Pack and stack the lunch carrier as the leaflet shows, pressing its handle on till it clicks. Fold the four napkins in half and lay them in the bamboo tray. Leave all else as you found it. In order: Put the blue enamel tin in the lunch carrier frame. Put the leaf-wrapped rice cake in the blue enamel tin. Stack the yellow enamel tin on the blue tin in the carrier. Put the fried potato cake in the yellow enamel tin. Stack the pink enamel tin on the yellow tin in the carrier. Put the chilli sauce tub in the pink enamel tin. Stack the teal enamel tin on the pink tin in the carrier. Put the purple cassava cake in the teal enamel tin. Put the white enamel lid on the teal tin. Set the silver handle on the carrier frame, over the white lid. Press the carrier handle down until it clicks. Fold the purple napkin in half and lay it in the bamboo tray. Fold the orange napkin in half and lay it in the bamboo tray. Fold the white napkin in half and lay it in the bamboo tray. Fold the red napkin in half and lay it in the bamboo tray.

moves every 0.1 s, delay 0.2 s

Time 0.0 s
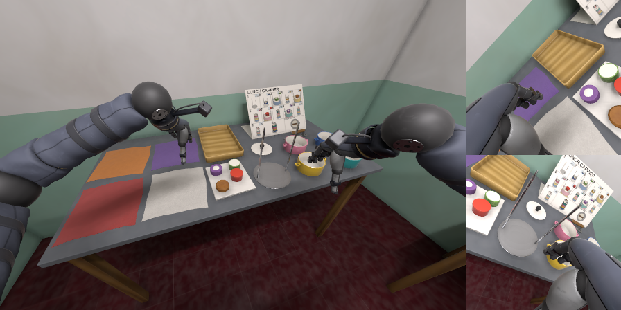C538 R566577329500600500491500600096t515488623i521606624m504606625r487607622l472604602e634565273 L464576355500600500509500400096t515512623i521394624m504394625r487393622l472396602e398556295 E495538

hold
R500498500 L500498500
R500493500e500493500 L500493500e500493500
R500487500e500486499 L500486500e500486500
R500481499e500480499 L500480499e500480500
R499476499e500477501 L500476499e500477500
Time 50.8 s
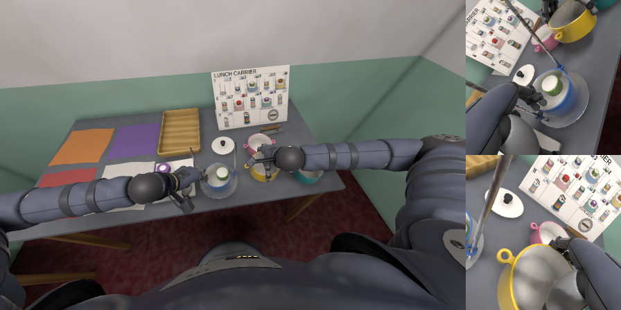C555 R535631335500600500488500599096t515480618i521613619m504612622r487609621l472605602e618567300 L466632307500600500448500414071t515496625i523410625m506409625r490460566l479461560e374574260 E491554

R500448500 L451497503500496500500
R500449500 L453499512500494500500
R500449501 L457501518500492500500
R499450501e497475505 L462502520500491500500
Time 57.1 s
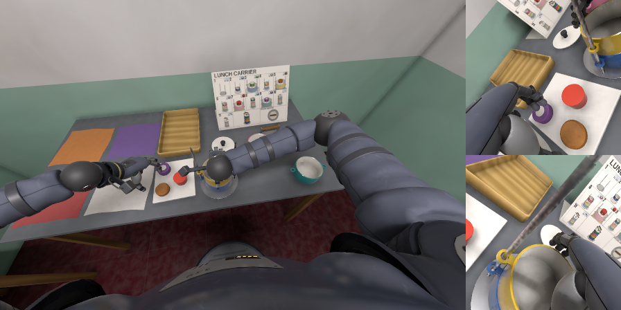C554 R486639331499600502484498599096t515468611i521624612m504623614r488620613l472616593e567574324 L426631317500600500466500406071t515496625i523410625m506409625r490460566l479461560e365560237 E491554

Rt500501501
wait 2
Rl500501499
Lt500501500i500499500m500501500
Lt500504500i498495500m499513497
Lt500510500i495490500m498535482
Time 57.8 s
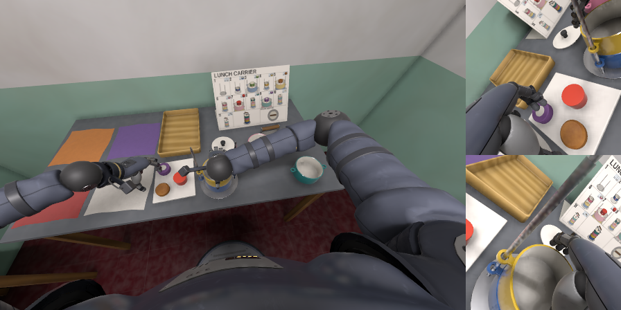C554 R486639331499600502484498599096t515470613i521623612m504624614r487624611l471619590e567574324 L426631317500600500466500406072t515496625i523410625m506409625r490460566l479461560e365560237 E491554

Lt500513499i493488499m499541463
Lt500511498i494491498m501530455
hold
hold
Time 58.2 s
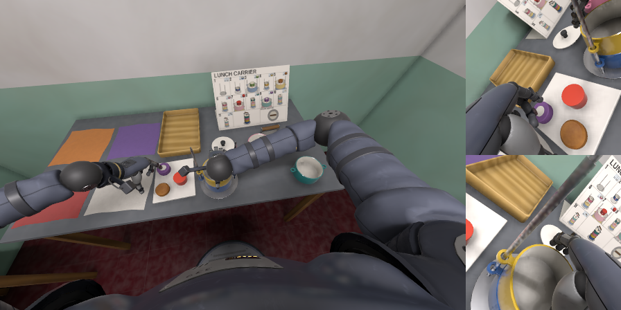C554 R486639331499600502484498599096t515470613i521623612m504624614r487624611l471620590e567574324 L426631317500600500466500406069t515508624i518397625m505450597r490460566l479461560e365560237 E491554

Lm500501496
hold
Lm500500499
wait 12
R501496500
R501492500
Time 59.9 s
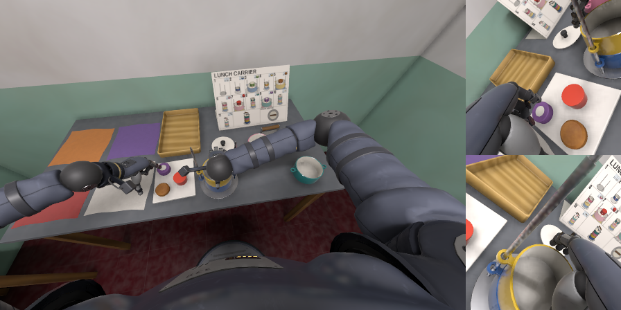C554 R486639331499600502484498599096t515470613i521623612m504624614r487624611l471620590e567574324 L426631317500600500466500406070t515512623i515397625m506456574r490460566l479461560e365560237 E491554

R500484500
R500476500
R500468500e501479505
R500462500
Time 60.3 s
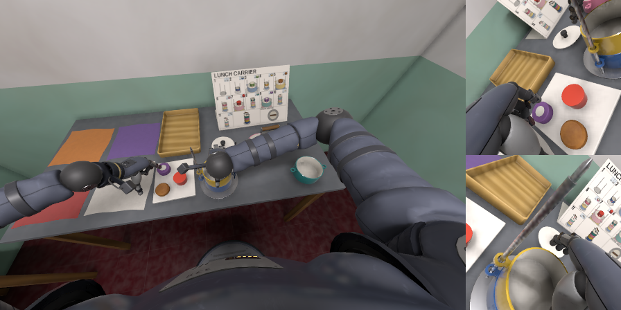C554 R486634331499600502484498599096t515470613i521623612m504624614r487624611l471620590e568572325 L426631317500600500466500406070t515512623i515397625m506456574r490460566l479461560e365560237 E491554

R500458500
R500457500
R500456500
R501456501e500473502
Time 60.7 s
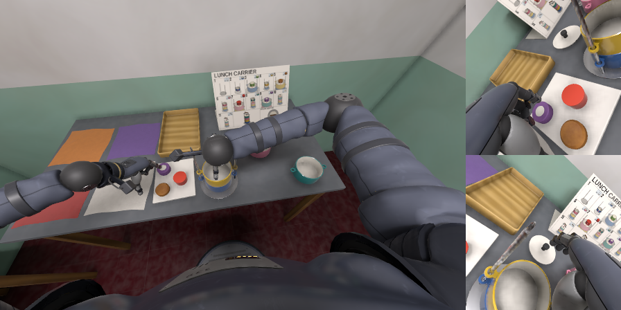C554 R486618330499600502484498599096t515470613i521623612m504624614r487624611l471620590e569563326 L426631317500600500466500406070t515512623i515397625m506456574r490460566l479461560e365560237 E491554

R505457502
R511460505
R524472512
R536484519 L501500500
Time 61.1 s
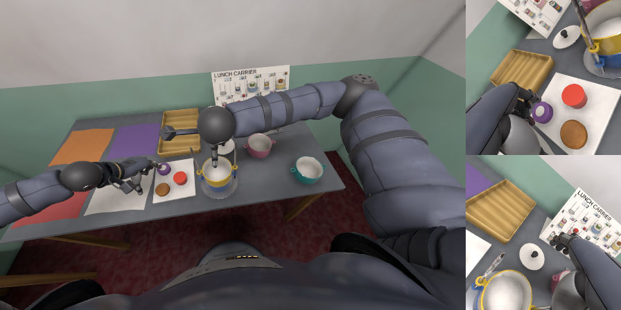C554 R488599331499600502484498599096t515470613i521623612m504624614r487624611l471620590e570553327 L426631317500600500466500406070t515512623i515397625m506456574r490460566l479461560e366560237 E491554

R543492523
R544496524e550496482
R543500523 L500502500500499500500e500500501
R541503524 L500504500500498501500t500497501i499501500e501499505
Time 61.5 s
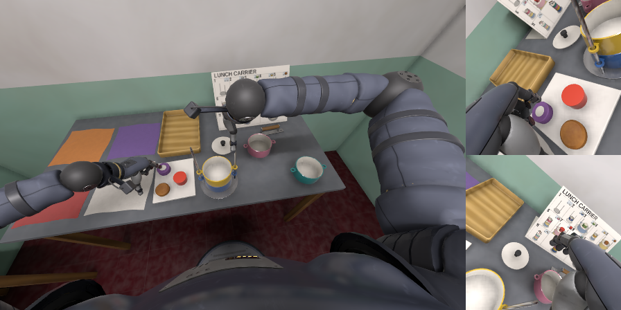C554 R505591341499600501484498599096t515470613i521623612m504624614r487624611l471620590e591548321 L426631317500600500466500406070t515512623i515397625m506456574r490460566l479461560e365560237 E491554

R537512526500499499500 L501507500500496502500
R532524528 L502511500500493503500t500493502i500503501
R524531529 L502515501501490505500t500493502
R518535529500500500500r500499500 L503518501501489506500t500490502i500505501m500500498r500500498l500499498
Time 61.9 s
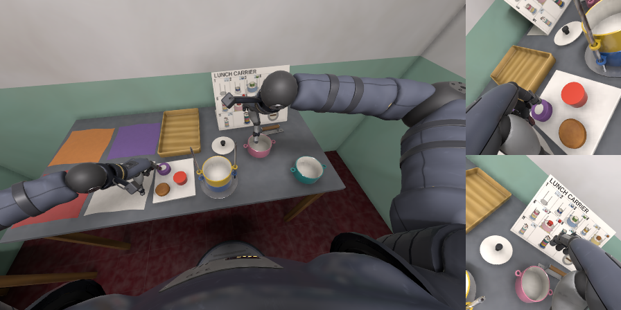C554 R520596351499600501483499599096t515470613i521623612m504624614r487624611l471620590e604549315 L426634317498600500471500404066t515509624i515400626m506456574r490460566l479461560e366561239 E491554

R516537528500499500500t500503502i500498501m500498501 L503519501501488505500t500496500i500502500m501500500r499500500l501500500
R516537528500499500500t500499500i501500500m500499500 L502519501501489505500t500499499i500505499m500500501
R516537528t500503502i500498501m500498501 L502519501501491505500t500501499i500501499m500500501r500500501l500500501
R515537527t500499499i500500501m500501500 L502519501501494503500t500498499i500502499
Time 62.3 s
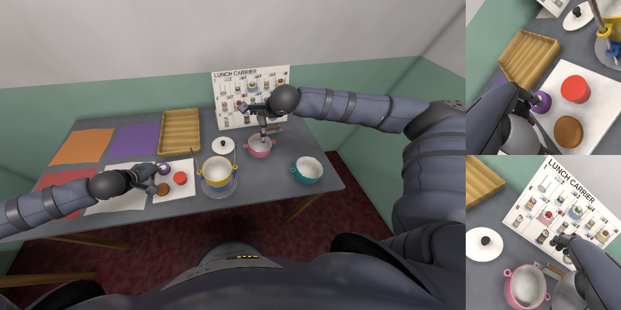C554 R528611363500600500482500598096t515472614i521622613m504623614r487623611l471620590e609557310 L427642317491600500488499401055t515500625i515404626m506457573r490460565l479461559e368567244 E491554

R513536523500499500500m500501500e498510500 L501519500501497502500t500499500
R509533518i500501500 L500519500t500495501i500506501m500500499r500500499l500500499
R506529512 L499519500t500499500i500501500m501500500r500499500l501500500
R504527507 L500518499500500500500t500495500i500505500m500500499r500500499
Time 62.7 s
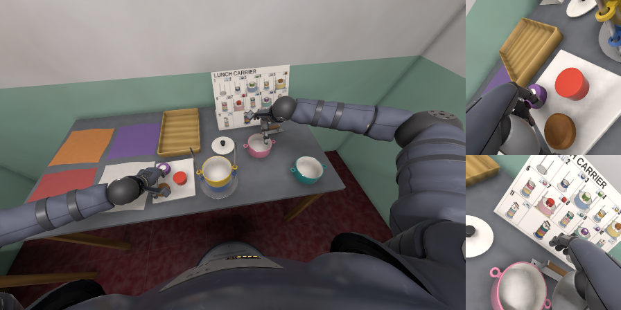C554 R534627374500600500481500598096t515471613i521623614m504623614r487623611l471620590e609562310 L428650318486599501495500400053t515500624i515407625m506456574r490460566l478461560e370573249 E491554

R502526504 L500513499t500492500i500507500m500500497r500500497l500500498
R501527501 L500509500t500501500i500498500m500500501r500500501l500500501
R500527500 Lr500500501l500500501
R500527500 Lm500500502
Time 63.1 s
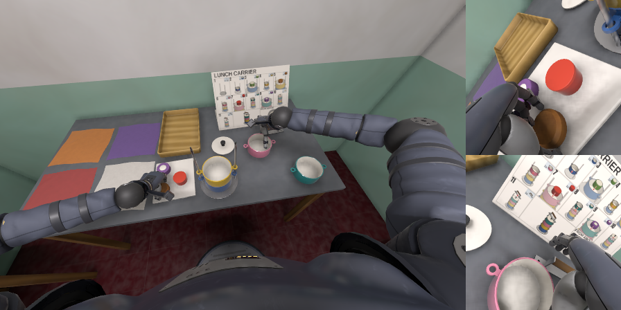C554 R536639377500600500481500598096t515471613i521623613m504623614r487623611l471620590e607568310 L427657318486599501495500400042t515493625i515414626m506456572r490460564l479461558e371577250 E491554

R500526500 Li500499500
R500524500e494509501
R500517500
R500510500
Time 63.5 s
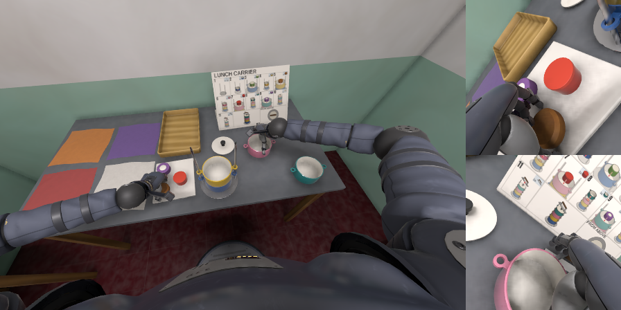C554 R536651377500600500481500598096t515471613i521623613m504623614r487623611l471620590e604574310 L427657318486599501495500400050t515498625i515409626m506456574r490460566l479461560e372578250 E491554

hold
hold
hold
Lt500498500i500503500
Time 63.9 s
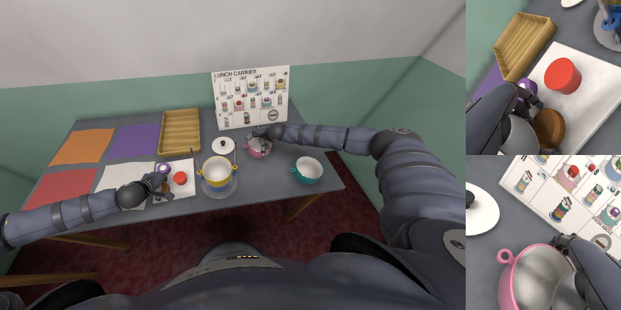C554 R536654377500600500481500598096t515470612i521623613m504623614r487623611l471620590e603576310 L427657318486599501495500400050t515498625i515409626m506456574r490460566l479461560e372578250 E491554

R500501500 Lt500490500i500511500
hold
Rt499501501 Lt500491500i500510500
Rt499502501 Lt500491500i500504500
Lt500501500i500502500
Lt500498499i500505499m500500497r500500498l500500498
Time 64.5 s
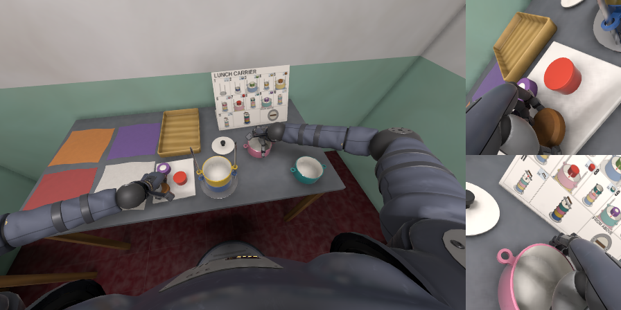C554 R536654377500600500481500598096t515470613i521623613m504623614r487623611l471620590e603576310 L428657318486599501495500400036t515489625i515419626m506456574r490460566l479461560e372578250 E491554

Li501506499r500500497
Rt500501501 Lt501494499i501507499m500500497l501500497
Rt500500501 Lt501493500m500500497r500500497
Rt500501500 Lt500492500m500500497r500500497l501499498
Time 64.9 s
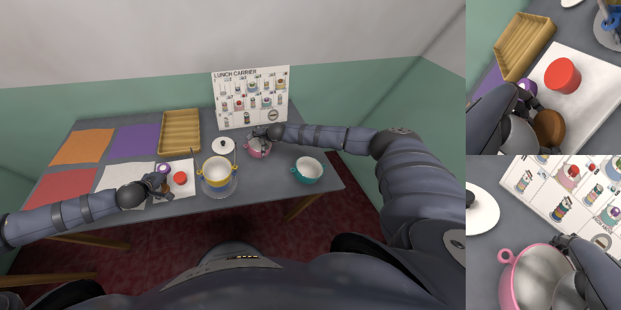C554 R536654377500600500481500598096t514470612i521623613m504623614r487623611l471620590e603576310 L428657318486599501495500400036t515490624i515421625m506456572r490460564l478461558e372578250 E491554

Rt500500499 Lt500493500m500500497l500500498
Rt500501500 Li500506500m500500497r500499498l500500498
Rt500501501
Rt500501501 L500496500
L500491500r499499499l500499499
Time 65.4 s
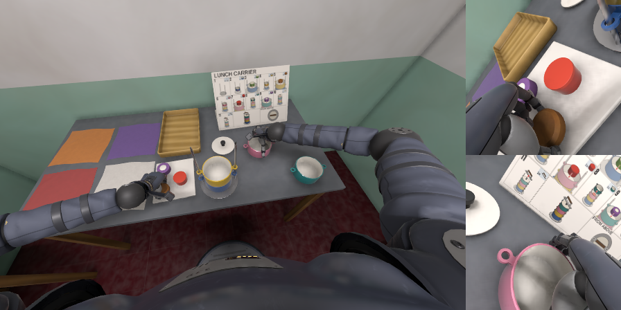C554 R536654377500600500481500598096t515469611i521623613m504623614r487623611l471620590e603576311 L427657318486599501495500400035t515489624i515421625m506456568r490460560l479460555e372578250 E491554

L500483500
L500475500e496487500
L501466501e495483500
L504459501
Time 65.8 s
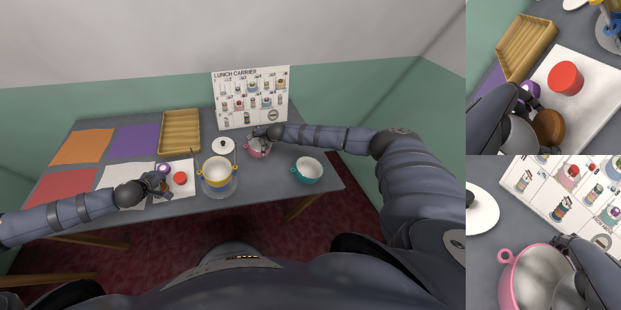C554 R536654377500600500481500598096t515469612i521623613m504623614r487623611l471620590e603576310 L428652318486599501495500400035t515489624i515421626m506456566r490458559l478459554e370574249 E491554

L510455502
Rt499500500 L516454503
L522455505
L526456506
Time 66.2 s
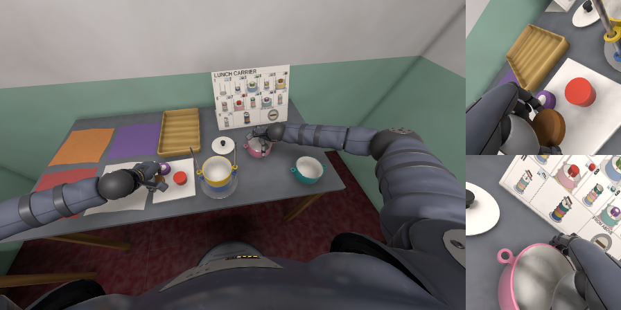C554 R536654377500600500481500598096t515469612i521623613m504623614r487623611l471620590e603576310 L429636318486599501495500400035t515489624i515421626m506456566r490458559l478459554e369569249 E491554

L527457506e510490532
L527457506
L527457506500498500500
Rt500500499 L528458506499495500500
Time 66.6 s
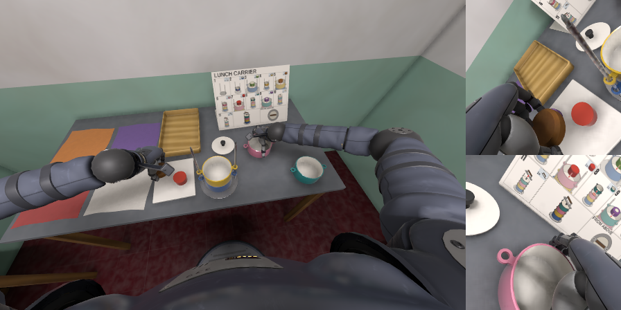C554 R536654377500600500481500598096t514469612i521623613m504623614r487623611l471620590e603576310 L440617320486599501495500400035t515489624i515421626m506456566r490458559l478459554e372566260 E491554

L529459508499492500500
Rt500499500 L531460509500489500500e535480548
L536466510500489500500e537467546
Re499499501 L541474510500491500500e542457542
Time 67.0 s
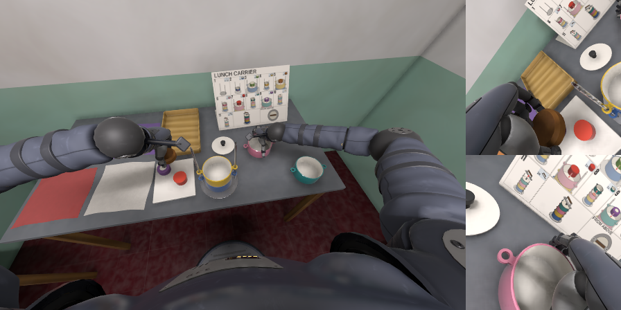C554 R536654377500600500481500598096t514467610i521623613m504623614r487623611l471620590e603576310 L454597324486599499504500400035t515489624i515421626m506456566r490458559l478459554e385558283 E491554

L545485511500494500500e544456535
Rt499500500 L548496510e546462529
L548505510e546478525
Rt498500499 L544513510e544491521
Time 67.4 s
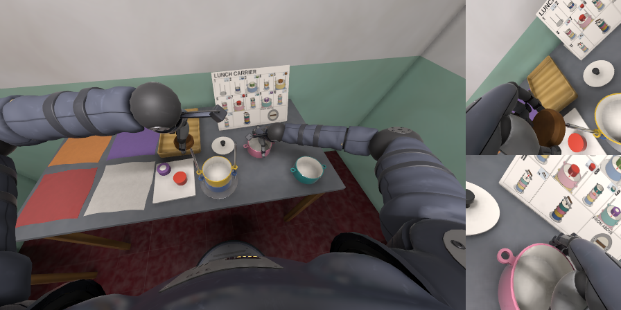C554 R536655377500600500481500598096t514467611i521623613m504623614r487623611l471620590e603575311 L469588327487599498516500401035t515489624i515421626m506456566r490458559l478459554e399545295 E491554

Rt499500499 L529528507e531501514
Rt499501499 L513542503e516513508
Rt500501500 L503550500e506524505
Rt500501500 L499551500e503528503
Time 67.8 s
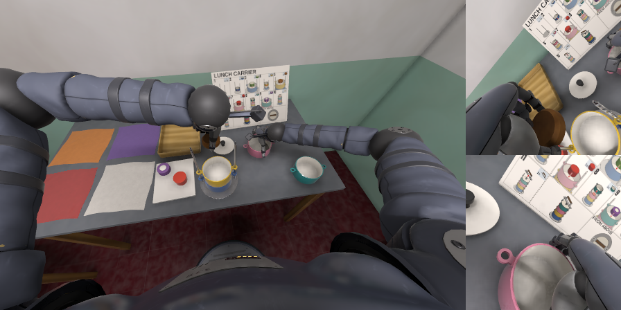C554 R536655377500600500481500598096t514467610i521623613m504623614r487623611l471620590e602575310 L487594331486599497516500401035t515489624i515421626m506456566r490458559l478459554e416539304 E491554

Rt501501501 L499551500e504529503
L501550500e506529502
L501546500
L499542499e503532498
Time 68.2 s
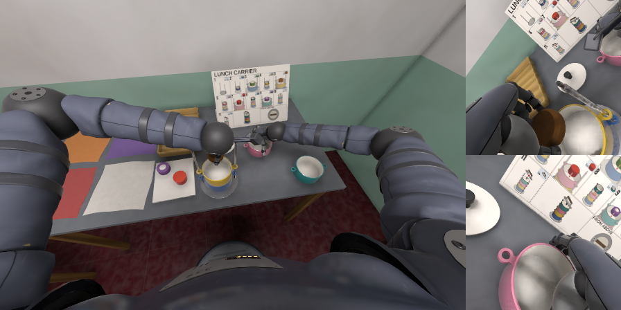C554 R536654377500600500481500598096t514466609i521623613m504623614r487623611l471620590e603575311 L488615332486599498516500401035t515489624i515421626m506456566r490458559l478459554e419549306 E491554

L499533500
L499525500
L500517500
Rt501500500 L501513499
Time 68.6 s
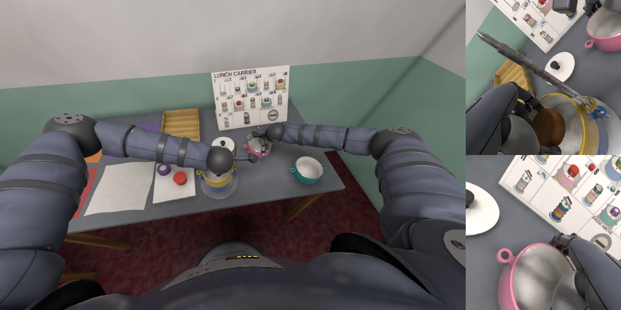C554 R536655377500600500481500598096t514467610i521623613m504623614r487623611l471620590e603575311 L488635331486599498516500401035t515489624i515421626m506456566r490458559l478459554e421562306 E491554

L501510500
L500509500
Rt500500499 L499509500
L500507500
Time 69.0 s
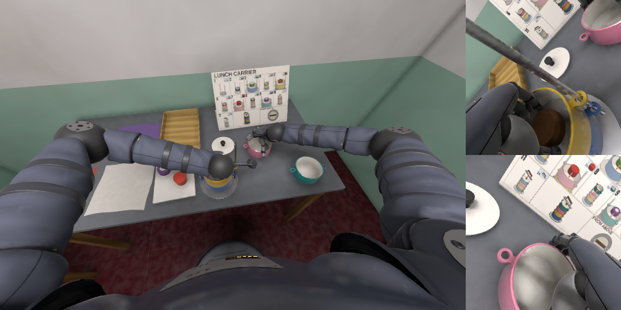C554 R536655377500600500481500598096t515466609i521623613m504623614r487623611l471620590e603575311 L488641331487599498516500401035t515489624i515421626m506456566r490458559l478459554e422567306 E491554

L500504500
Rt500501501
hold
Rt500500501
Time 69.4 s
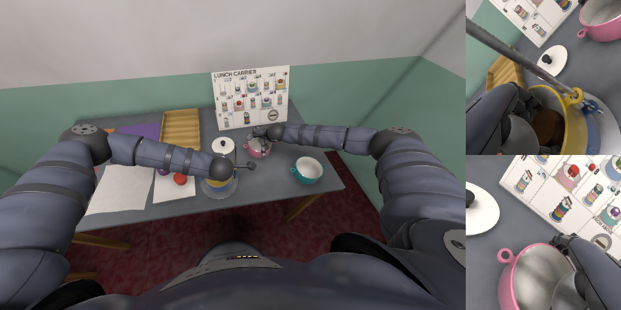C554 R536655377500600500481500598096t514465608i521623613m504623614r487623611l471620590e603575311 L488644332487599498516500401035t515489624i515421626m506456566r490458559l478459554e422569305 E491554

Lt500495500i500505500
Lt500498500i500502500
Lt500501500i500499500
Lt500502500i500498500
Lt500503500i500497500
Lt500504500i500496500
Rt500500499 Lt500504500i500494500m500500504r500501503l500501502
Lt500502500m500500506r500502503l501502503
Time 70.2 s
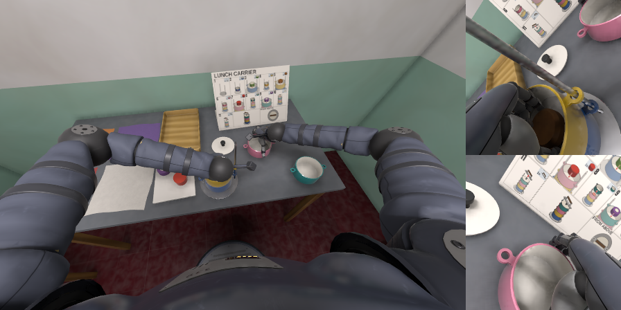C554 R536655377500600500481500598096t514465609i521623613m504623614r487623611l471620590e603575311 L488644331487599498516500401039t515492624i515418626m506456566r490458559l478459554e422569305 E491554

Lm500500506r500502504l501502503
Ll501501503
Lm500500502r500500502
Rt499501501 Lr500500502
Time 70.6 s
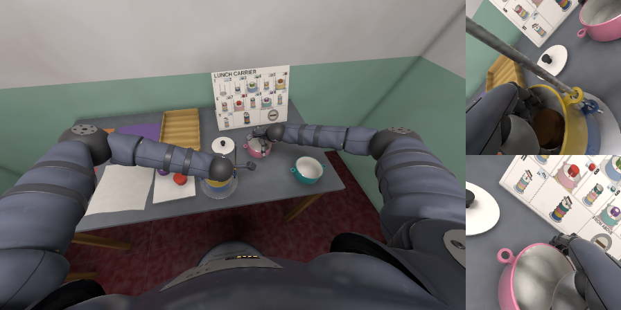C554 R536655377500600500481500598096t514465607i521623613m504623614r487623611l471620590e603575311 L488644331487599498516500401044t515494624i515413626m506457573r490460563l479462557e422569305 E491554

Ll500499501
L500499500r500500502
L500496500r500499501l500499501
L500492500
L500485500
L500479500e500484503
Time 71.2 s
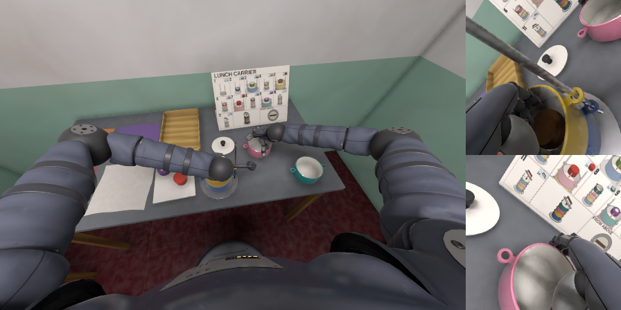C554 R536655377500600500481500598096t513465608i521623613m504623614r487623611l471620590e603575310 L488643331487599498516500401044t515494624i515413626m506457574r490460566l479461559e422568305 E491554

Rt501500500 L500475500e499481503
L500472500e497485501
L500468500e497482501
L499463500
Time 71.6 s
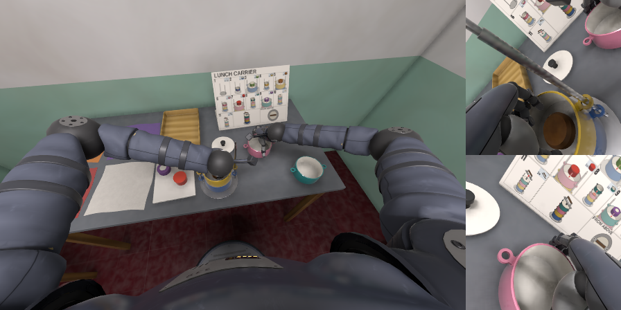C554 R536654377500600500481500598096t514465608i521623613m504623614r487623611l471620590e603575311 L488633331487599498516500401044t515494624i515413626m506457574r490460566l478461560e420561306 E491554

L500457500
L500453500
L500451500
L499451500i500499500e496470497
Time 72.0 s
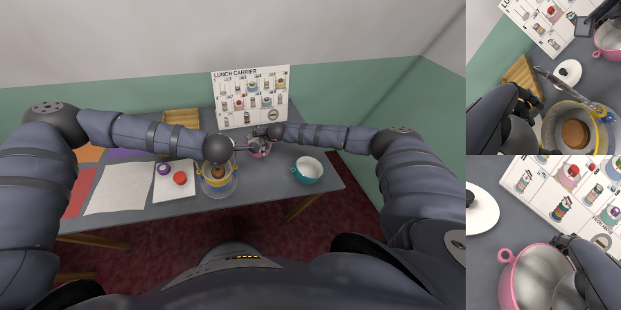C554 R536654377500600500481500598096t514465608i521623613m504623614r487623611l471620590e603575310 L488618331487599498516500401044t515494624i515413626m506457574r490460566l478461560e419553306 E491554

L493454500500502501500
Rt500501500 L484459500500504501500t500501500i500498500
L469474499500508500500
Rt499501500 L457490499499511500500t500502500i500498500
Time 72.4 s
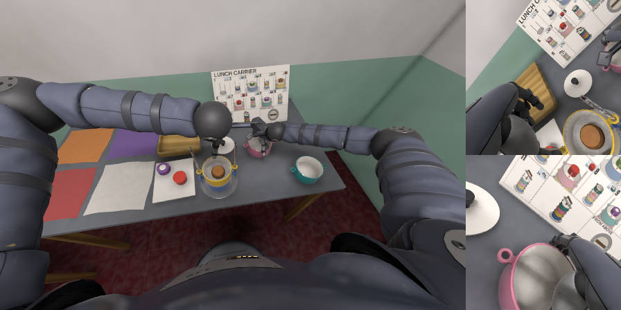C554 R536654377500600500481500598096t514465608i521623613m504623614r487623611l471620590e603575311 L486597331486599498515500401045t515494624i515413626m506457574r490460566l478461560e416541304 E491554

L451498499499513500500e445502464
L450501499500513500500t500503500i500498500e447504458
L454506499500514500500t500502500e450508454
Rt500500501 L459513498500515500500
